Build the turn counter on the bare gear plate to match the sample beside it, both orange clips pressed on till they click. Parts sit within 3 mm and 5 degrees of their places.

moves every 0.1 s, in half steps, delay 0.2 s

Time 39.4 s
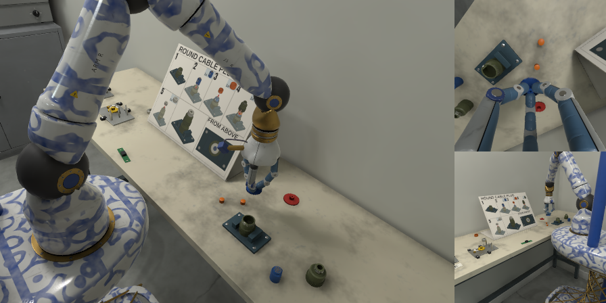C536 R525624398501600500538500593008t500489647i510506647m490506646e459515389

R400484590500466502500e444484495
R400488590500468502500m503497498
R400490588502466500500
R400490588502466500500
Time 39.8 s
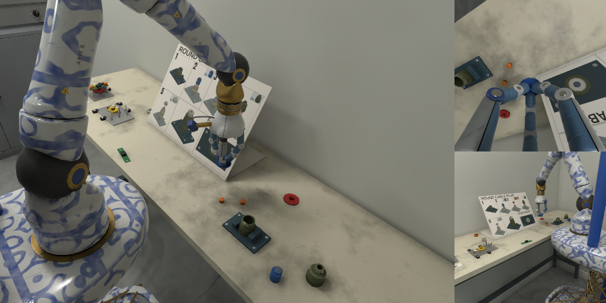C536 R504620417501600500515500599008t500489647i510506647m490506646e446510387

R398492587500466502500
R398496587500468502500
R398498589502470502500
R398498587502470502500e468512533
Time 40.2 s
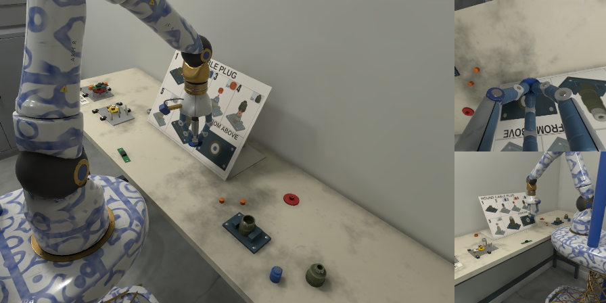C536 R481618438501600499488501599008t500489647i510506647m489506646e437509388

R400500590500470502500
R400502590500470500500
R400504590502472500500
R400506588502472502500
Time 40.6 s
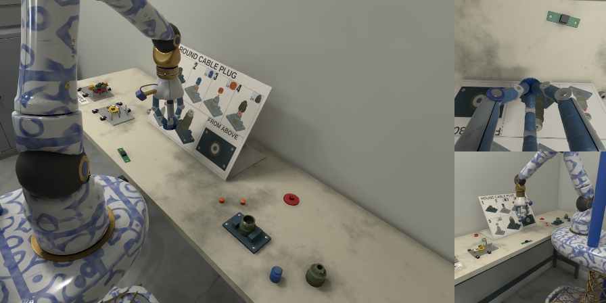C536 R461618454501600499469501595008t500489647i510506647m489506646e431511393

R400508590502472502500
R402510592502474502500
R402512592502474500500e461548558
R404514592502472500500e459556560
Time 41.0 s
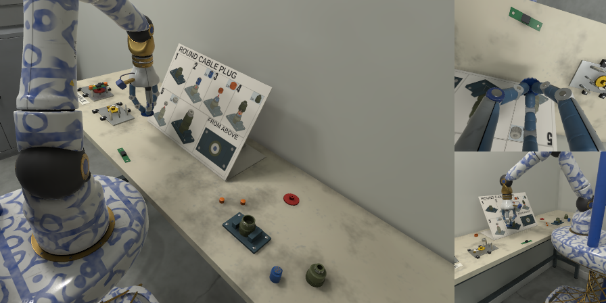C536 R440619473501600499450501587008t500489647i510506647m489506646e425517403

R404520592502470502500e463566562
R410526586502470502500
R429534569502472502500
R452540546502476500500
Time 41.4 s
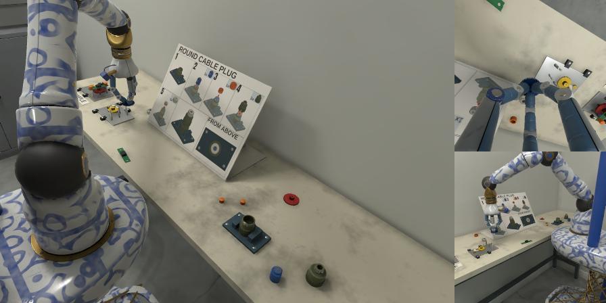C536 R419622491501600499434501575008t500489647i510506647m489506646e417529416

R481540525502486500500
R496536510
R502522500
hold
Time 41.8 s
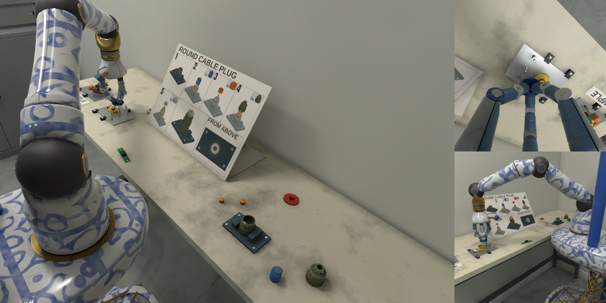C536 R408630502501600499422501563008t500489647i510506647m489506646e413541425

R502498500502500500500
hold
R502500500
R502502500500494502500
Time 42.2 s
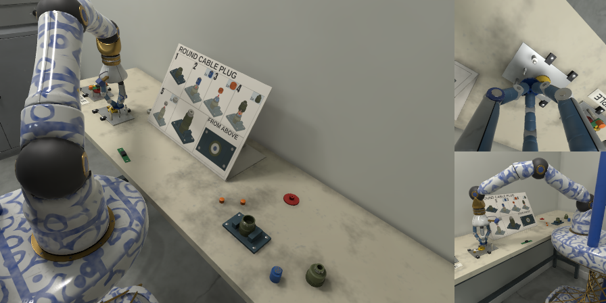C536 R408633502500600500422500563008t500489647i510506647m489506646e413542426

R502502502498490502500
R502504502498492502500
R500506500500496500500
R500506498
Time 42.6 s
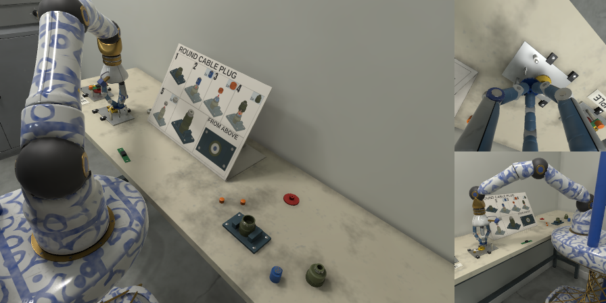C536 R408633502500600500420500560008t500489647i510506647m489506646e414542426

R500508498
R500510500
R500512500
R500512500
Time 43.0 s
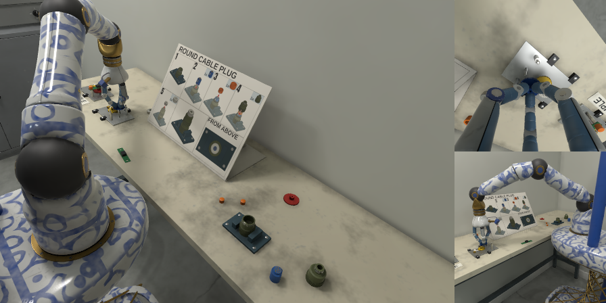C536 R408635502500600500419500558008t500489647i510506647m489506646e414543427

R500512500
hold
hold
hold
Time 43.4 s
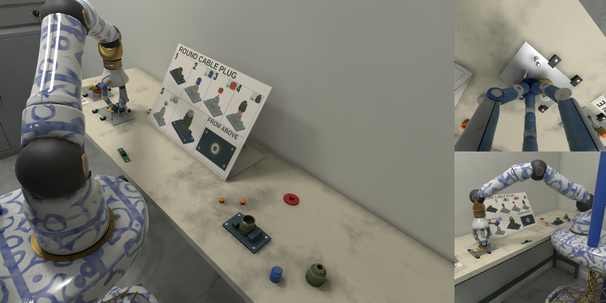C536 R408637502500600500419500558008t500489647i510506647m489506646e414544427

Rt500502499i498499498m502499499
Rt500501500i499500500m501500500
Rt500499500i501500500m499500500
R500500500t500498500i501501500m498501500
Rt500497500i502501500m497501500
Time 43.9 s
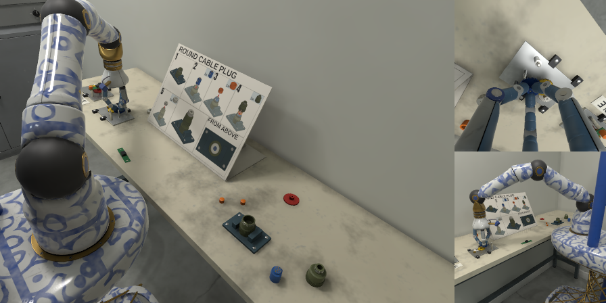C536 R408637502500600500419500558009t500488647i511506646m489506646e414544427

Rt500497500i502501500
Ri502501500
hold
R500492500
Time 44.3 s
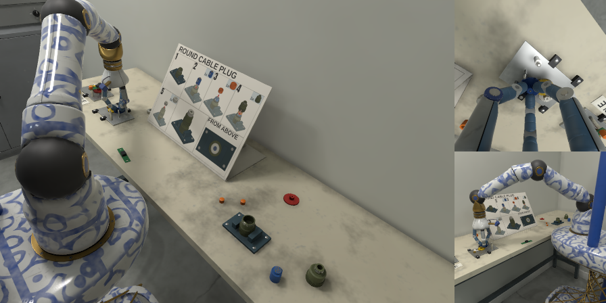C536 R408637502500600500419500558014t500485647i513507647m487507647e414544427

R500478500
R506460494
R519444485500502500500
R540442468500506500500
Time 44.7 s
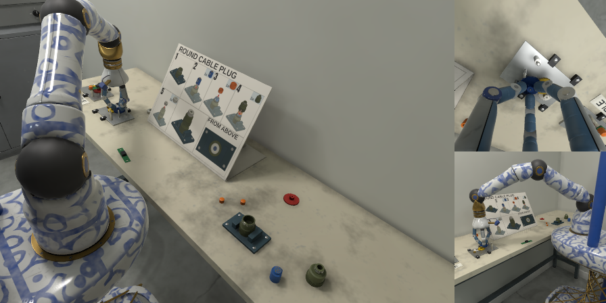C536 R408635502500600500419500558016t500484647i514508647m486508647e414542426

R565454445500506500500
R584468424498506500500
R594476412498506500500e533432437
R598482406498506500500
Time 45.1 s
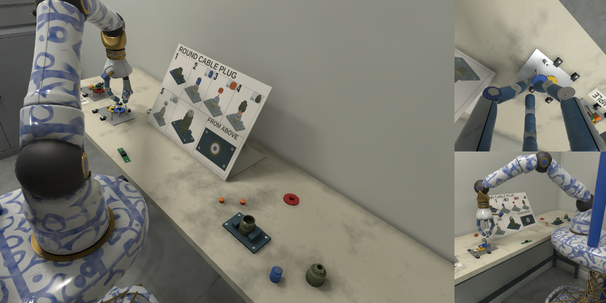C536 R416625496500600500421499561016t500484647i514508647m486508647e418533420

R599486402498506500500
R597490402498506498500
R597494400498506498500
R597496400498506500500
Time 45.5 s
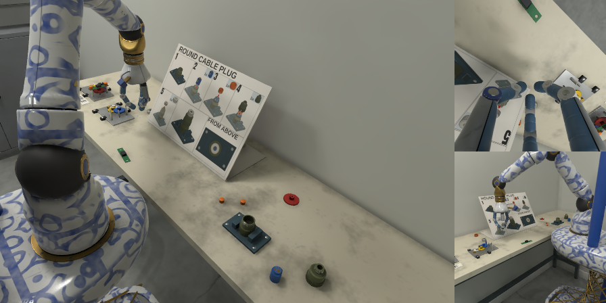C536 R436621477499600500423499564016t500484647i514508647m486508647e426519406

R597496402498506500500
R599498402498506500500
R596500404498506498500
R598502404498506498500e520486463
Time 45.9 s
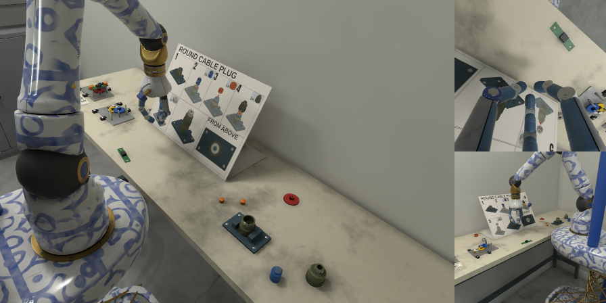C536 R456620457499600501426499568016t500484647i514508647m486508647e434511393

R600502406498506500500
R602504411498506500500
R606506415
R610508421500506498500
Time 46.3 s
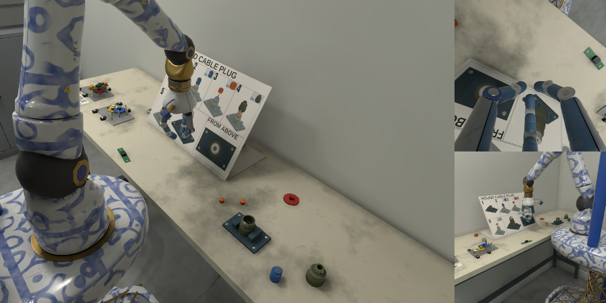C536 R477620437499600500429499571016t500484647i514508647m486508647e439508385

R611510427500506498500
R617512431498506498500
R621512439498506498500
R625516448500508498500e571536529
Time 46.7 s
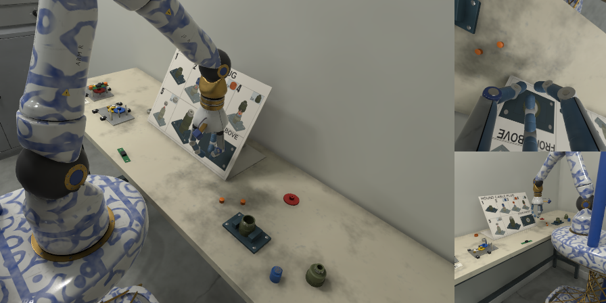C536 R502622418499600501432499574016t500484647i514508647m486508647e450510384

R628520458500506500500
R632524468500506498500
R633528480500506498500
R627534490500508498500
